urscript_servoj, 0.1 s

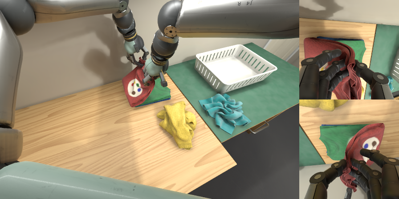R joints 113 8 -105 94 -64 4 58, 574 76 188, 32 19 -93, -52 86 0, 4, tips 0 -13 145, 23 31 146, 0 9 149, -23 2 146. L joints 113 26 -117 73 -62 24 -96, 694 159 183, 19 -21 -96, 50 -82 28, 6, tips 0 13 145, 23 -25 147, 0 -10 149, -23 -2 146. Torso joints 660. Base. Head 10 52. Camera 130 14 600, 60 11 -79, 17 -99 0
servoj([1.9774, 0.1368, -1.8337, 1.6492, -1.1190, 0.0612, 1.0111]) # right
rq_move(247) # right
set_thumb([0.000, -0.013, 0.145]) # right
set_index([0.023, 0.031, 0.146]) # right
set_middle([0.000, 0.009, 0.149]) # right
set_ring([-0.023, 0.002, 0.146]) # right
servoj([1.9674, 0.4510, -2.0393, 1.2788, -1.0852, 0.4132, -1.6783]) # left
rq_move(243) # left
set_thumb([0.000, 0.013, 0.145]) # left
set_index([0.023, -0.025, 0.147]) # left
set_middle([0.000, -0.010, 0.149]) # left
set_ring([-0.023, -0.002, 0.146]) # left
set_torso([0.660])
set_base([0.000, 0.000, 0.0000])
set_head([0.1729, 0.9063])

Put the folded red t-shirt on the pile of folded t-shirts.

servoj([1.9561, 0.1597, -1.8521, 1.6504, -1.1004, 0.0425, 0.9854]) # right
rq_move(255) # right
set_thumb([0.000, -0.007, 0.143]) # right
set_middle([0.000, 0.001, 0.145]) # right
servoj([1.9388, 0.4232, -2.0382, 1.2461, -1.0632, 0.4030, -1.6746]) # left
rq_move(255) # left
set_thumb([0.000, 0.006, 0.143]) # left
set_middle([0.000, -0.001, 0.145]) # left
set_ring([-0.023, -0.001, 0.145]) # left
set_base([0.000, 0.000, -0.0001])
